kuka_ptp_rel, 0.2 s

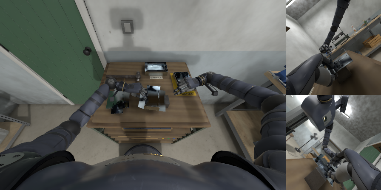R joints 65 53 -91 68 -12 90 54, 458 -208 137, -14 75 -65, -36 57 74, 20, tips 15 29 124, 23 64 126, 6 64 126, -10 40 66, -21 39 59. L joints 28 24 -37 88 104 -68 -74, 456 -8 88, -7 -59 -80, 10 80 -60, 1, tips 16 -38 123, 24 -53 125, 6 -54 123, -10 -41 57, -21 -41 52. Torso joints 795. Base. Head 0 56. Camera 119 1 615, 56 0 -83, 0 -100 0

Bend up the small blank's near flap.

R: PTP_REL {A1 -7.22, A2 2.93, A3 1.42, A4 -0.61, A5 8.56, A6 -0.97, A7 -1.74}
L: PTP_REL {A1 7.85, A2 0.51, A3 -7.96, A4 5.05, A5 -13.35, A6 -2.35, A7 15.76}
L: GRIP(0.0)
L: SET_thumb({thumb_x 0.1, thumb_y -1.9, thumb_z -1.8})
L: SET_ring({ring_x -0.5, ring_y -0.9, ring_z -1.5})
